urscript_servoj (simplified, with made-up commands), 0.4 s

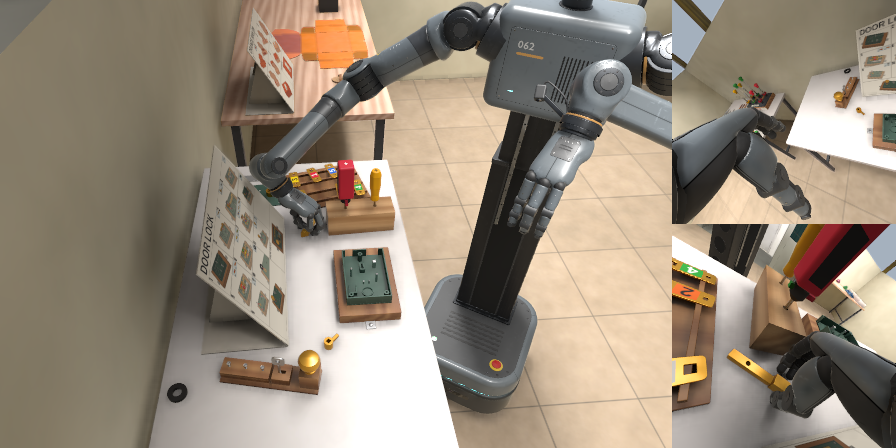R joints 11 55 -16 61 96 -86 -117, 403 -493 23, 1 0 -100, -12 99 0, 28, tips 17 25 123, 26 69 125, 6 69 124, -13 40 67. L joints 60 56 -46 133 54 -93 69, 514 65 424, 0 0 -100, -99 16 0, 96, tips 17 13 122, 29 -106 123, 6 -107 125, -18 -107 121. Torso joints 849. Base. Camera 1261 83 1005, -63 -36 -69, -48 87 -1
right: servoj([0.1912, 0.9654, -0.2816, 1.0666, 1.6742, -1.5059, -2.0366])
right: rq_move(182)
right: set_thumb([0.017, 0.025, 0.123])
right: set_index([0.026, 0.069, 0.125])
right: set_middle([0.006, 0.069, 0.124])
right: set_ring([-0.013, 0.040, 0.067])
left: servoj([1.0388, 0.9838, -0.8038, 2.3167, 0.9344, -1.6312, 1.2046])
left: rq_move(0)
left: set_thumb([0.017, 0.013, 0.122])
left: set_index([0.029, -0.106, 0.123])
left: set_middle([0.006, -0.107, 0.125])
left: set_ring([-0.018, -0.107, 0.121])
set_torso([0.849])
set_base([0.000, 0.000, 0.0000])

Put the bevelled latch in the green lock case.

right: servoj([0.1900, 0.9647, -0.2822, 1.0693, 1.6722, -1.5033, -2.0353])
right: rq_move(208)
right: set_thumb([0.017, 0.030, 0.123])
right: set_index([0.026, 0.064, 0.125])
right: set_middle([0.006, 0.064, 0.124])
set_base([0.000, 0.000, -0.0001])
